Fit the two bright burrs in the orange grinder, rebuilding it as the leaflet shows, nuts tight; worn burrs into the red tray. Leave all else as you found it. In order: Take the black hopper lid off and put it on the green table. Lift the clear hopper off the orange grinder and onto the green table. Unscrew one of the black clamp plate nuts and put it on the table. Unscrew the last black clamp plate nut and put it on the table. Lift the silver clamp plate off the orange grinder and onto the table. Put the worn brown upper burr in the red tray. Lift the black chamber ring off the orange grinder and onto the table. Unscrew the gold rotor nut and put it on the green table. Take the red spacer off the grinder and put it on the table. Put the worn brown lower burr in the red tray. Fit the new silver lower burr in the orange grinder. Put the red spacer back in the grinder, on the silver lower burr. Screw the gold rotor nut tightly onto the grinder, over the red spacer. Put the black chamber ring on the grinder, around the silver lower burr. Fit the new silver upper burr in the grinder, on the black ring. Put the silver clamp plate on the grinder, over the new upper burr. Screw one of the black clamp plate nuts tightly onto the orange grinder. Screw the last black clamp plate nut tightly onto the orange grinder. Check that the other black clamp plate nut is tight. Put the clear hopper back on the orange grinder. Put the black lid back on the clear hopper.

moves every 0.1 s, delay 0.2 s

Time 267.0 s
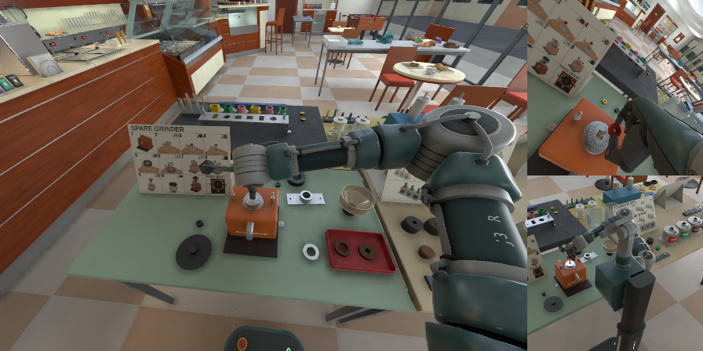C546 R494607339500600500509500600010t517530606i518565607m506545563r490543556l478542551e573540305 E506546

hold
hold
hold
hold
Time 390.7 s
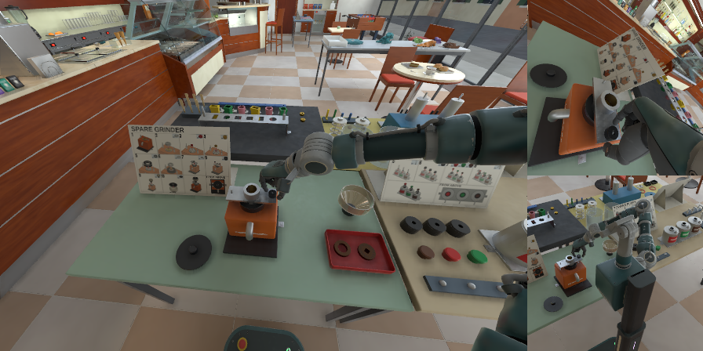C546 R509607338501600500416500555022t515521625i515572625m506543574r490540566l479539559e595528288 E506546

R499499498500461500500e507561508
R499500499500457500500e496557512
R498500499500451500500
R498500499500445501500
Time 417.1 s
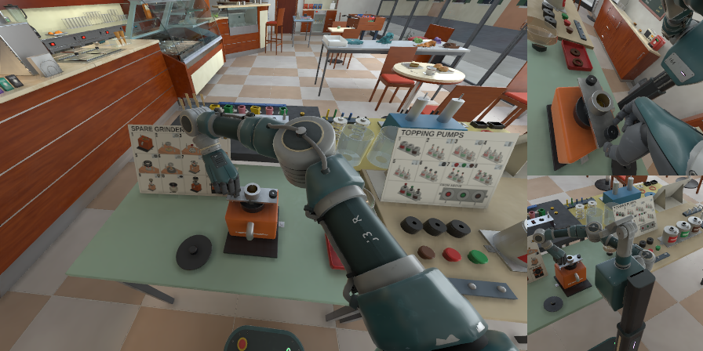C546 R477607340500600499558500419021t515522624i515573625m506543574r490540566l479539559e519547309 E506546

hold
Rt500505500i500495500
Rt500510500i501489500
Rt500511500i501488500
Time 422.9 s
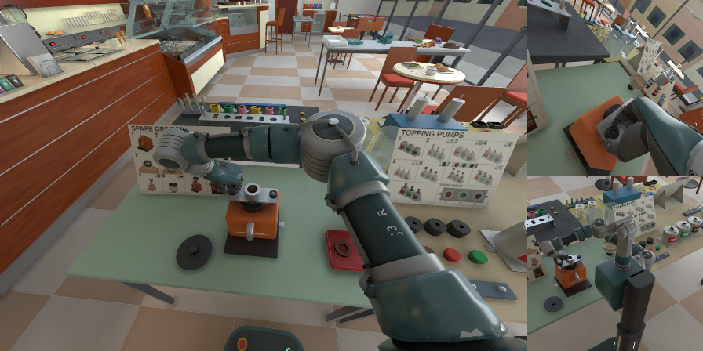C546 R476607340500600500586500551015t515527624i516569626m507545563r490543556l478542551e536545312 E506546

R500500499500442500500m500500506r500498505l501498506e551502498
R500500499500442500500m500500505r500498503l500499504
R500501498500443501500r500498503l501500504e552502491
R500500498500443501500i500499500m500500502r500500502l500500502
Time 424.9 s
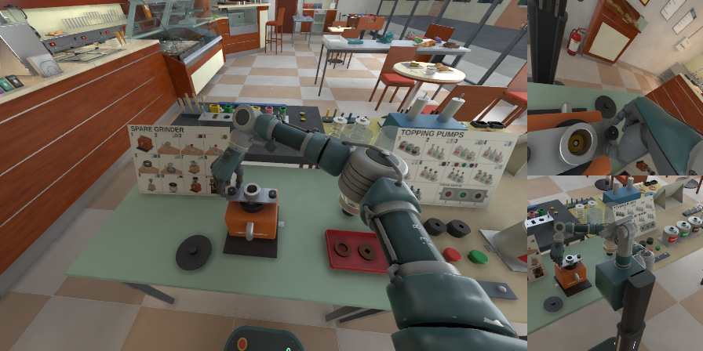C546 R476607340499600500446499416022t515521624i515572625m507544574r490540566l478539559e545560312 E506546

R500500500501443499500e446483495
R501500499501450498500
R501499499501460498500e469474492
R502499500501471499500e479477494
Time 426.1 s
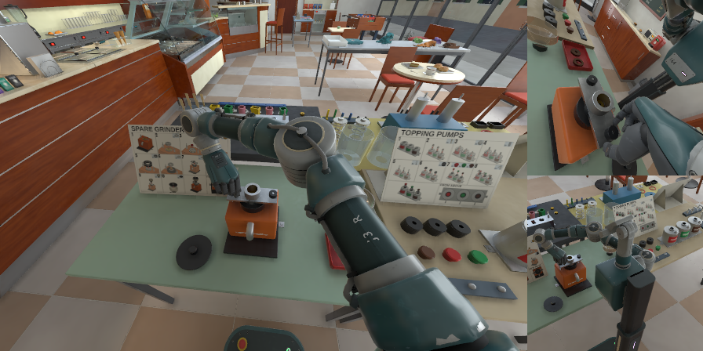C546 R477607340500600500558500419022t515521624i515572625m507544574r490540566l478539559e520547309 E506546

R501500499
R502500499501500500500
hold
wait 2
R499499498t500502500i500498500
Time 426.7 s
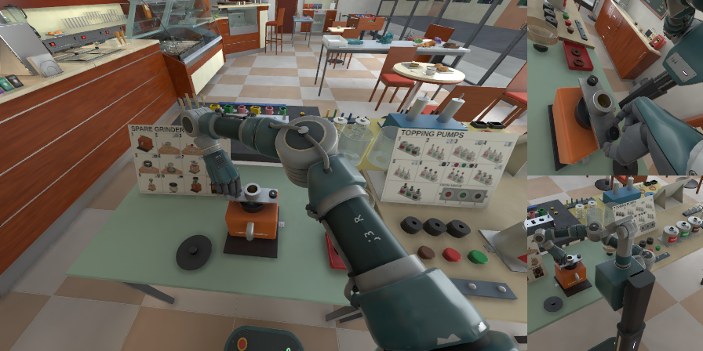C546 R477608340500600500558500419022t515521624i515572625m507544574r490540566l478539559e520547309 E506546

Rt500508500i500493500
R499499498t500512500i501489500
Rt500511500i501489500
Rt500503499i500497499
R500500498500502500500t501509497i501492497m500500498r500500498l501501498
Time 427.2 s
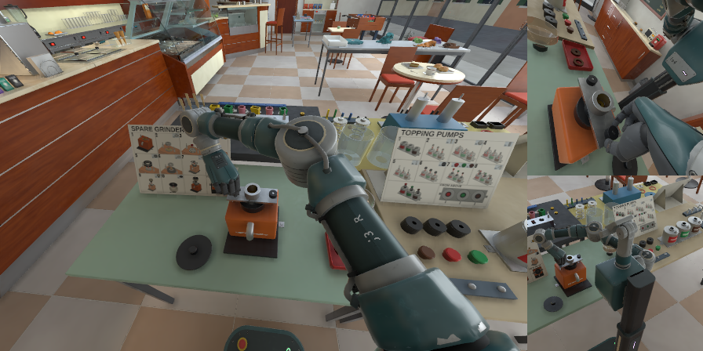C546 R477607340500600500558500419011t515529625i515565626m507544574r490540566l478539559e520547309 E506546

R500500498500511500500t501516494i502485494m500500497r500500497
R499499498500524500500l501501497e510514503
R500499499500540500500t501518495i502484495m500500497r500500497
R500499498500551501500m500500497r500500497l500500498
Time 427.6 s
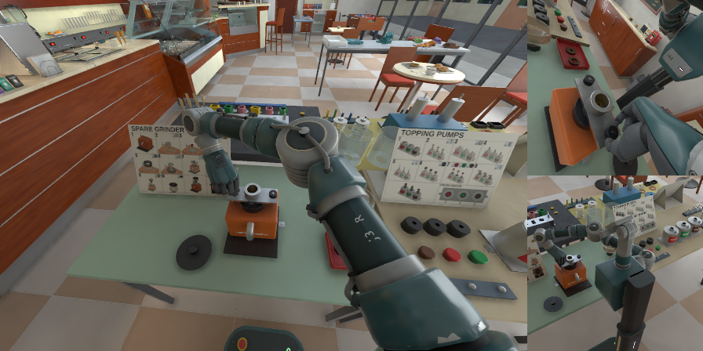C546 R477607340500600501550500413010t515530624i515564625m507544572r490540564l479540558e521547309 E506546

R500499498500557501500m500500497l500500498
R500499498500558500500m500500497r500500497l500500498
R500499498500558500500
R499499498500558500500t502518494i503484495m500500497r500501497l500501498
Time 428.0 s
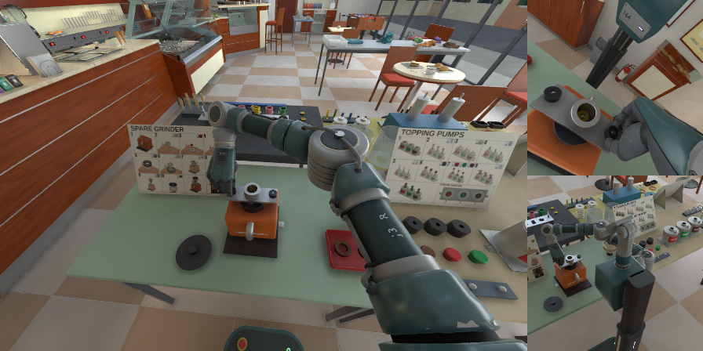C546 R476607340500600501471501404009t515530624i515564625m507544568r490540560l479540555e540553312 E506546

R499499498500558501500
R499499498500558501500m500500497r500501498l500501498e554490489
R499499498500555500500
R499499498500552500500
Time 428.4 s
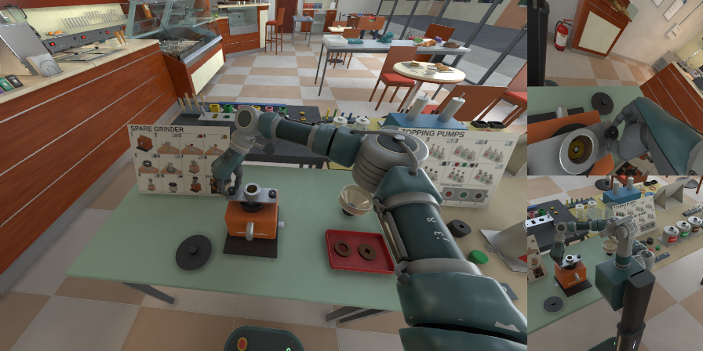C546 R476607340501600500410501456009t514530624i516564625m507544565r490541558l478541553e563552309 E506546

R499500498501546500500t504518495m500501499r500501499l500501499e518464490
R499500498501539500500
R499500498501535500500
R500500498500533500500t505517495r499501499e485452492
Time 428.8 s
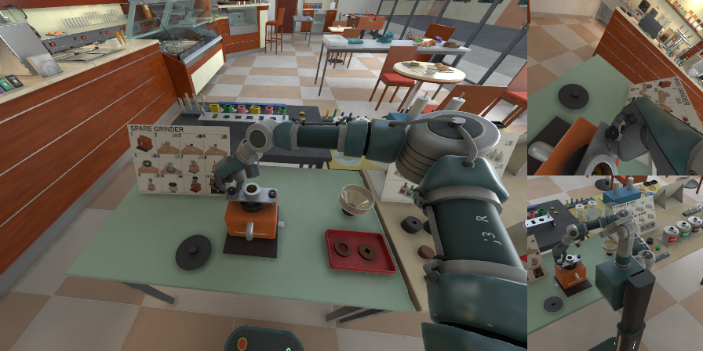C546 R476607340500600500402500520010t513530624i516564625m507545563r490542556l478542551e572539305 E506546

R500501498500531499500e481458493
R500501498500529498500e487480497
R500501498501529498500e496504503
R499501498501532499500e499522508
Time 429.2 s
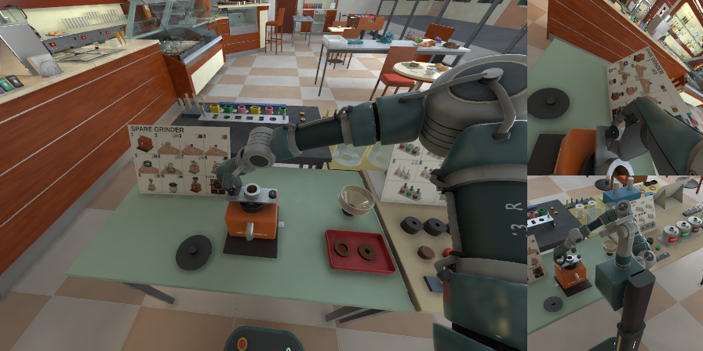C546 R476607340499600499420500560010t514530624i516565625m507545563r490542556l478542551e567524302 E506546

R499501499501543499500e492531513
R499500499501553499500
R499500499501558498500
R499500499501558498500e449502510
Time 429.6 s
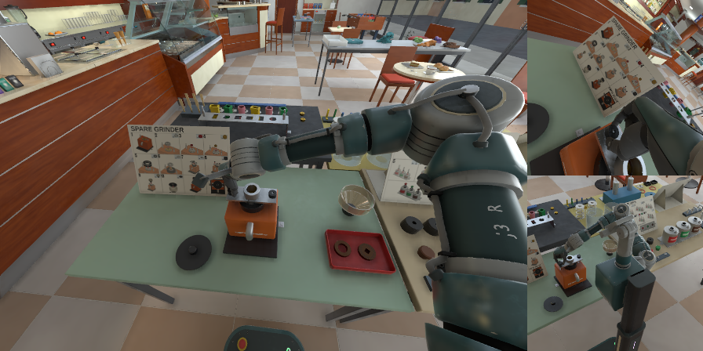C546 R476607340498600499466500594009t515531624i516565625m507545563r490543556l478542551e563533306 E506546

R499500499501559498500
R499500500501559498500e452527509
R499499500500558498500e458547509
R499499500499558498500
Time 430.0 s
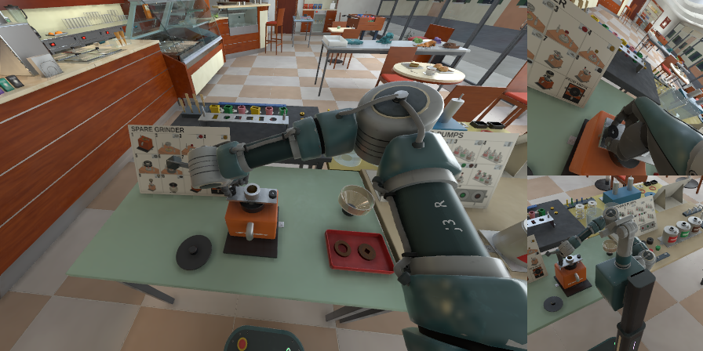C546 R476607340498600501546500589009t515531624i516565625m507545563r490543556l478542551e545537311 E506546

R499499500499559498500e459524499
R499499499500555498500e460503496
R500499499500545498500t504517494r500501500e468492495
R500499499500533498500e478490495
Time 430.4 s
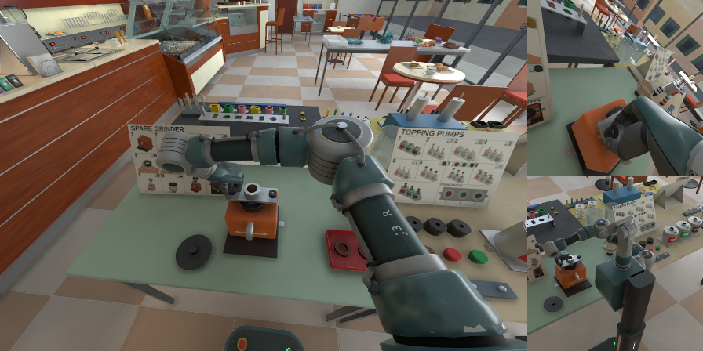C546 R476607340499600500596501528009t515530624i516565625m507545563r490543556l478542551e530547311 E506546

R500499499500522499500
R500499499500513500500e492497498
hold
hold
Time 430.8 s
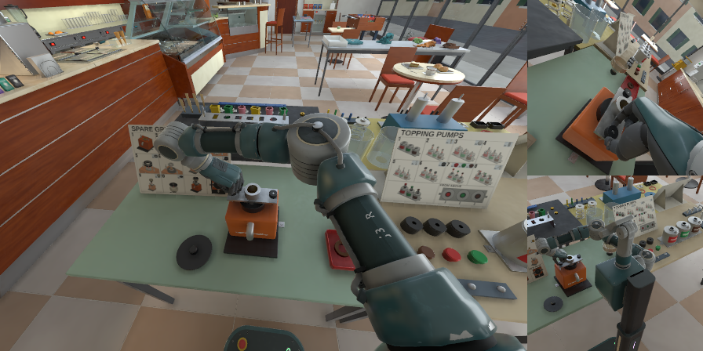C546 R476608340500600500600500493009t517531624i516565625m507545563r490543556l478542551e524545310 E506546

hold
R500499499500499500500t501511497i501489497
R500499499500497500500t500503499i500497499
R500499499500488500500t500499500i500501500e505504502
R500499499501477500500t500499500i500501500
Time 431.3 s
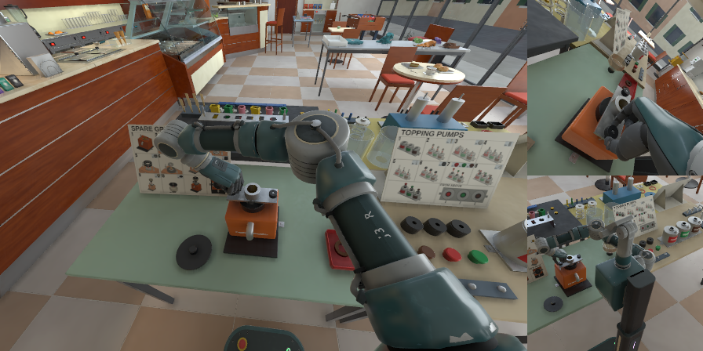C546 R476607340500600500600500493010t517530624i516565625m507545563r490543556l478542551e524544310 E506546

R501500499501462500500t500498500i501501500e522501504
R501500499500449500500t500497500i501502500e532503505
R500500499500443500500t499493500i500505500m500499503r500499502l500499501e538506505
R500499499500442500500t498493500m500499507r500497504l501498505
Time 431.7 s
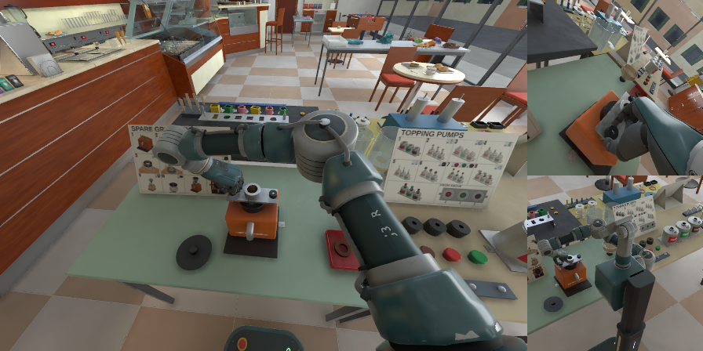C546 R477607340500600500594500533013t517528624i516568625m507545563r490543556l478542551e532545311 E506546

R500500498500443500500m499498507r500499505l500498503
R500500498500442500500t499498500m499499507r500499503l501498505e551502498
R500500499500442501500m499500505r500498504l500500503
R501500499500442501500r500498504
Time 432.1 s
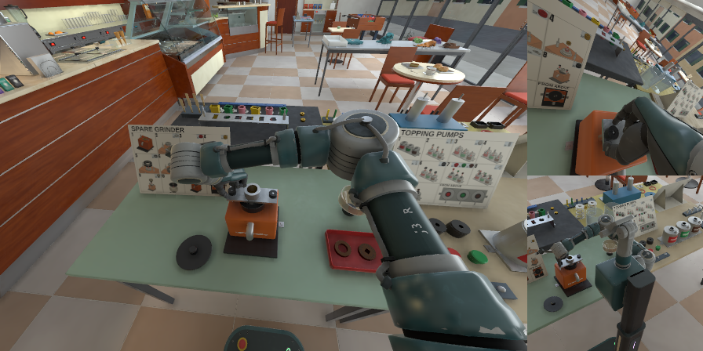C546 R476608340500600500541500591021t515521624i516572625m506543570r490541560l478540555e550545312 E506546

R500500499500442501500l500500502e550501488
R499500498500444501500r500500502
R499500499500450501500
R499500500499456501500r500501501l501500501
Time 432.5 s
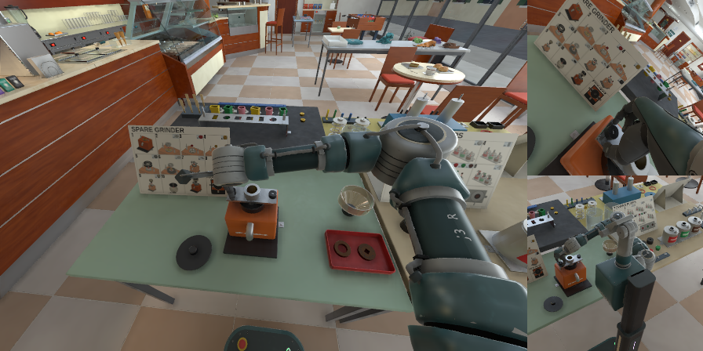C546 R476607340501600500461500592022t515521624i516573625m506543574r490539564l478540558e569546307 E506546

R499500500499459501500r500501501e513503495
R499499501499461501500r500501501
R499499501500462501500
R498500500500461501500e496529503
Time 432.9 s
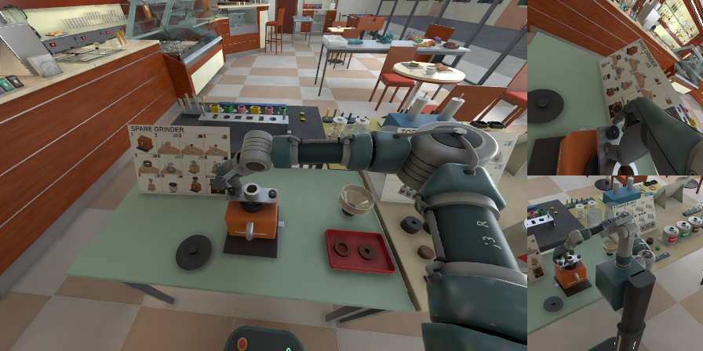C546 R476607340501600501414500551022t515521624i516573625m506543574r490540565l479540559e575548305 E506546

R499500499500458501500l500499500
R499500499500455500500
R499500500500450500500t499499500
R498500500500446500500
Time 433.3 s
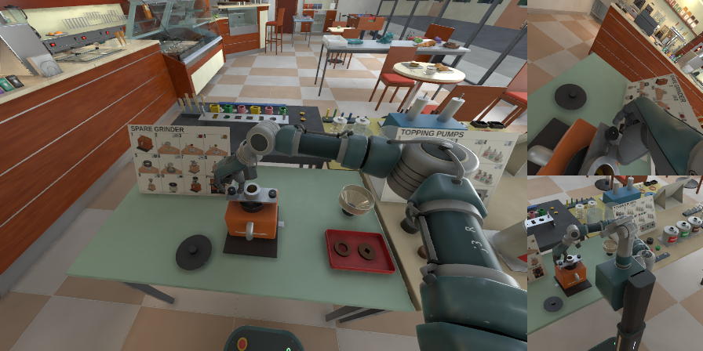C546 R476607340500600501400500497021t516522624i516573625m506543574r490540566l479539559e571558307 E506546

R498500499500443500500e444504513
R499500498500441499500
R499500499500441499500e435485506
R499500499501442499500
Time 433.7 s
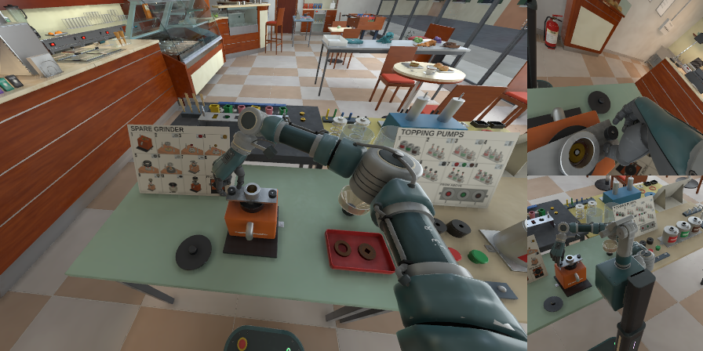C546 R476607340499600500430500429022t515521624i516573625m506543574r490540566l479539559e551562311 E506546

R499499500501442499500e440484498
R500500499501443499500e445483495
R501499499501450498500
R501499499501460498500e468474493
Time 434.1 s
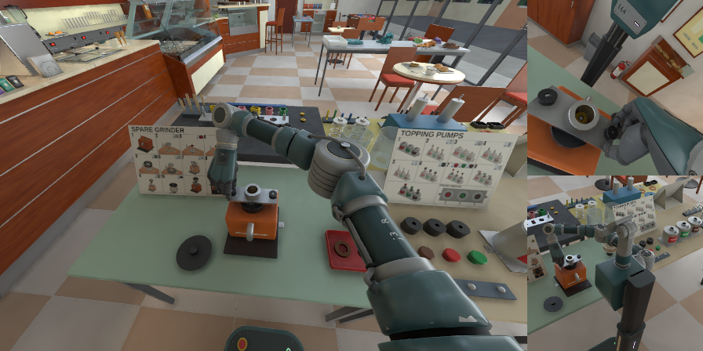C546 R476607340498600500504500400022t515521624i516573626m506543574r490540566l479539559e529554311 E506546

R501501499501471498500e477478494
R501499500501481499500i499499500
R501500499500490500500
R501500499500496500500
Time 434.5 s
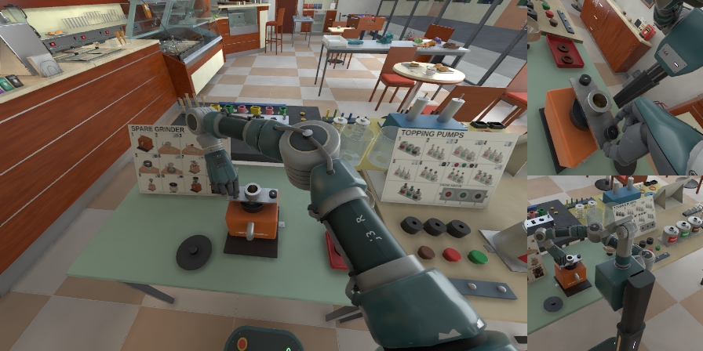C546 R477608340500600500553500415022t515521624i516573625m506543574r490540566l479539559e520547309 E506546

hold
R500499499
hold
R500499499t500505500i500494500
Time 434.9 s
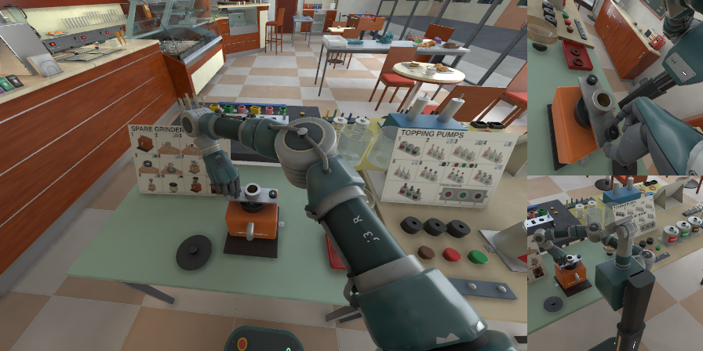C546 R477608340500600500558500419022t515521624i515573625m506543574r490540566l479539559e520547309 E506546

Rt500510500i501488500
Rt500511500i501487500
R500499499t500509500i500494500
Rt501504498i501492497
Rt502516494i503480492m500500498r500500498l500501498
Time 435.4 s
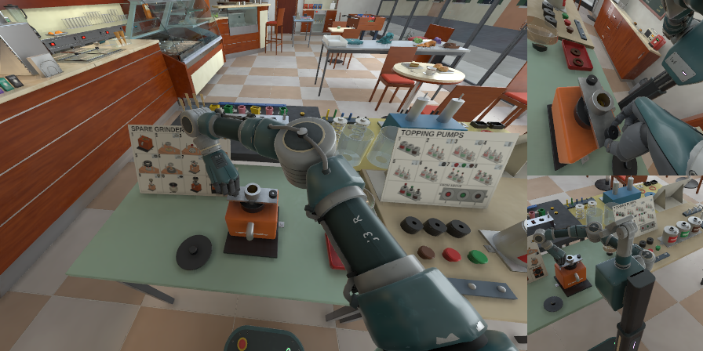C546 R477607340500600500558500419011t515528625i515566627m506543574r490540566l479539559e520547309 E506546

R499500498500506500500t503528488i506469485m500500497r500500497l501500497
R499499499501517500500t503530488i506467485l501501497
R499499499501532500500t503531487i506467485m500500497r500500497l501501497e514513505
R500499500500546500500m500500497r500500497
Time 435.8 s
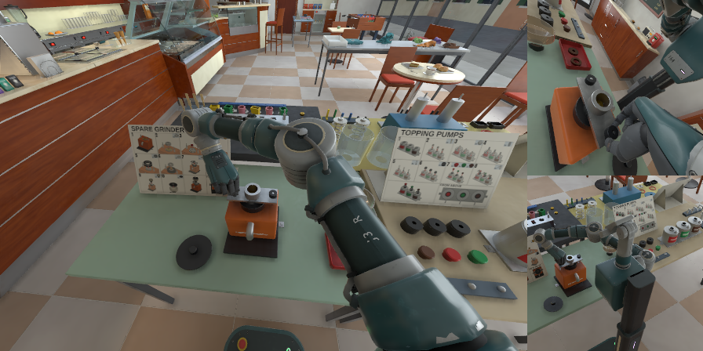C546 R476608340500600500550500413009t515530624i515564625m506544571r490540563l479539557e521548309 E506546

R500499500500555501500m500500497l500500498
R500499499500558500500m500500497r500500497l500500498
R500498499500559500500
R499498499500559501500t507530488m500500497r500501497l500501498
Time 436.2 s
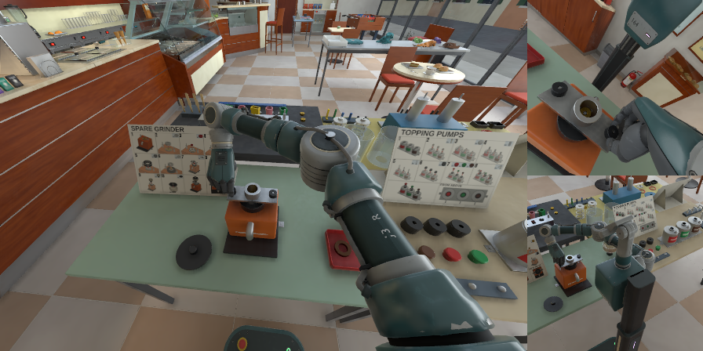C546 R476608340501600501481501402008t513530623i517564625m506544568r490540560l479540554e536553312 E506546

R499498500501559501500
R499499500501559501500t508530487m500500497r500501498l500501498
R500499500500557501500e551485488
R500499499500555501500
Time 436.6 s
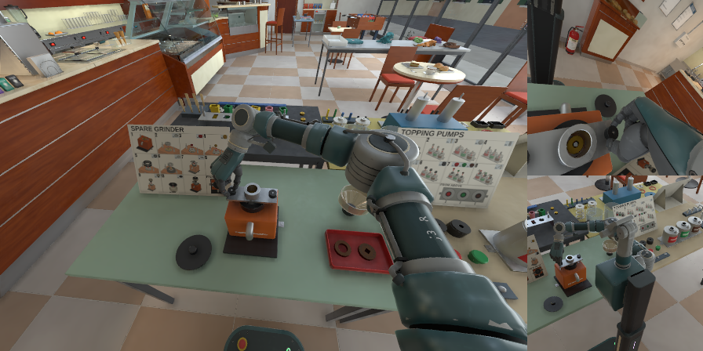C546 R476608340501600500415501447009t513530624i517563625m506544565r490541557l478541552e560553310 E506546

R500499499500550500500i504469485m500501499r499501499e526462488
R500499499501539500500
R500499499501530500500
R500499499501526500500t508531487r500502499
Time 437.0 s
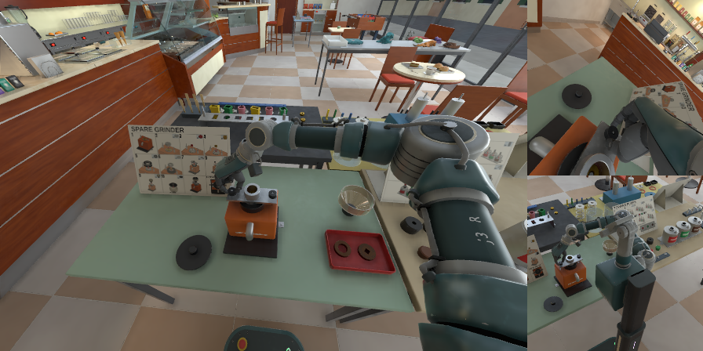C546 R476607341500600500401500513009t513530624i517563625m506545563r490542556l478541551e571540306 E506546

R500500499500525500500
R500500499500525500500
R501500499500525499500
R500500498500525499500e488483497
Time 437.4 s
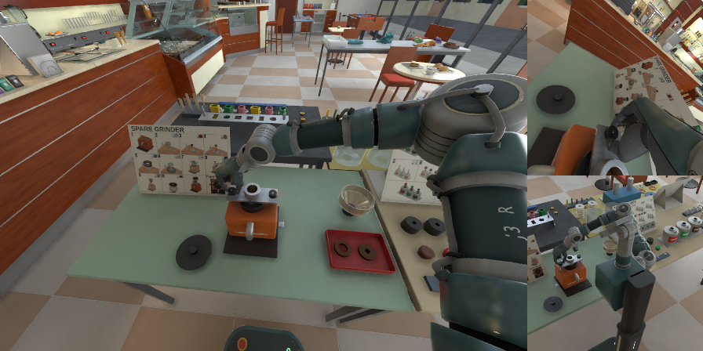C546 R476607341499600500411499547009t514530624i517563625m506545563r490543556l478541551e568526303 E506546

R500500498500525499500
R501500499500525500500e498508504
R500500499500525499500t509531487e499512506
R500500499500525499500
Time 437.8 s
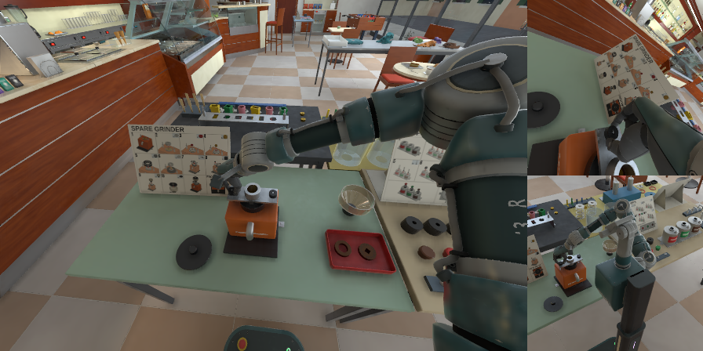C546 R476607341500600500432500574009t514530624i517563625m506545563r490543556l478541551e565522303 E506546

R500500498500525499500
R500500498500525500500
R499500498500525500500
R499500498500525499500
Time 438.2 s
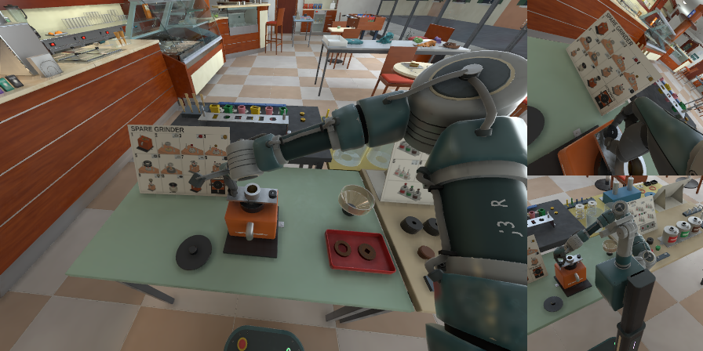C546 R477607341499600500462500592009t517530624i517563625m506545563r490543556l478541551e561525305 E506546

R499500498500523499500e479497503
R499500498500517499500
R500500499500511500500
R500500499500508500500
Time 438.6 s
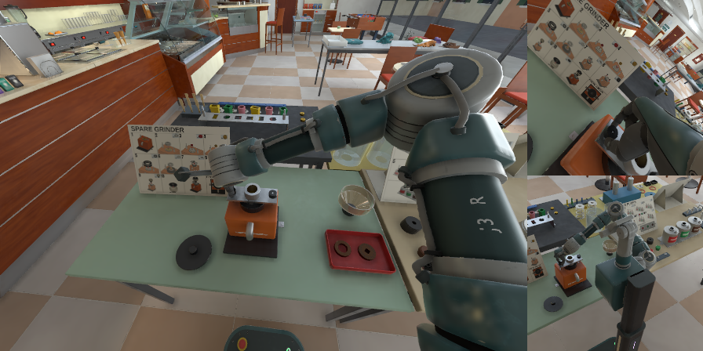C546 R477607341500600500492500600009t516530624i517563625m506545563r490543556l478541551e554524306 E506546

R500499499500508500500
R499500499500508499500
R499500499500508499500
R499500499500508500500
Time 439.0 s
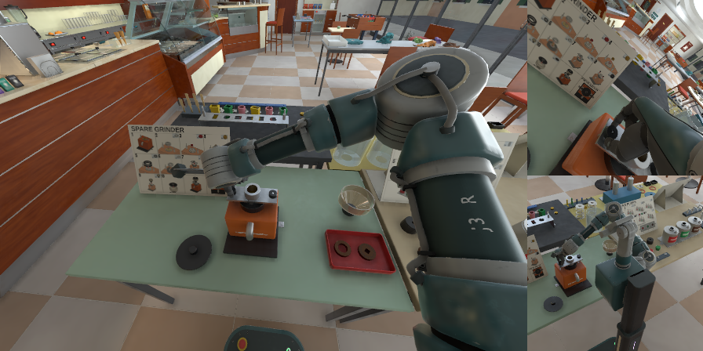C546 R477607341500600500503500600009t516529624i517563625m506545563r490543556l478541551e551524306 E506546

R499500499500509500500
R499499499500509500500
R499500499500509500500
R499500499500508500500e492499500
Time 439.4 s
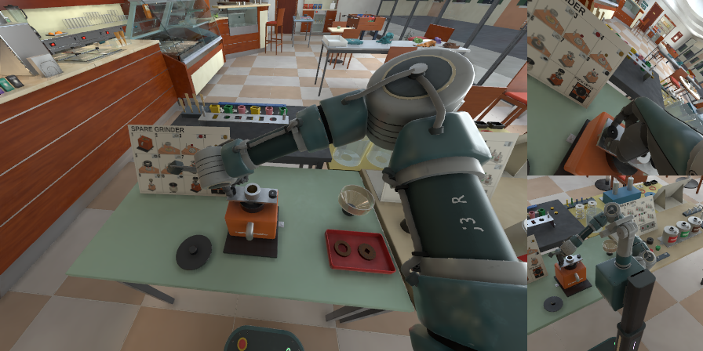C546 R477607341500600500515500599009t516529624i517563625m506545563r490543556l478541551e548525307 E506546

R499499499500508500500
R500499499500508499500
R499500499500509499500
R499500499500509500500e494505502
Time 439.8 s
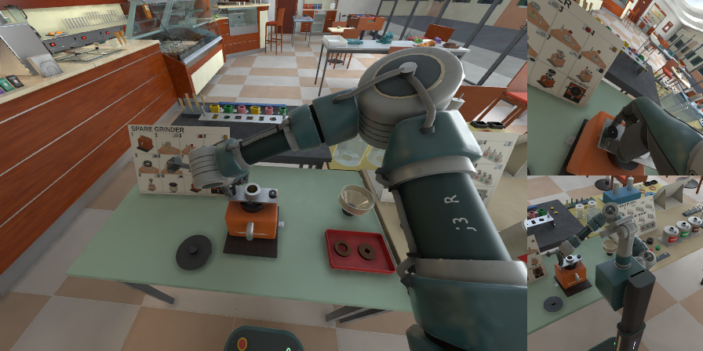C546 R477607340500600500526500597009t516529624i517563625m506545563r490543556l478541551e545524307 E506546

R499499499500508500500e497511504
R499499499500508500500
R499499499500511500500e496515505
R499499499501517500500i505470486e494523507
